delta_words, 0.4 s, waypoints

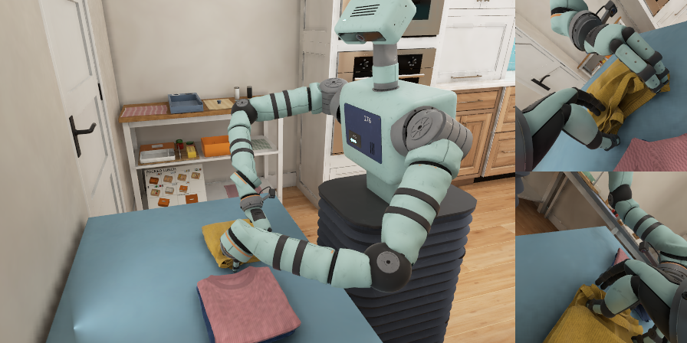R 9 566 802, 5 99 -15, 30 -16 -94, 31, tips 13 19 104, 18 62 106, 3 64 107. L -80 567 762, -9 97 23, 36 25 -90, 46, tips 13 -10 104, 18 -68 105, 4 -69 106. Base. Camera 588, -1 39 92, 100 2 0

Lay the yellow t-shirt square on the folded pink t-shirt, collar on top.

R right 1 down 1 near 4 tipaway 0 open 25t500481499i499507499m500505498 L down 2 near 1 tipnear 2 tipright 1 close 1t500500500i500500500m500500500 B500500500
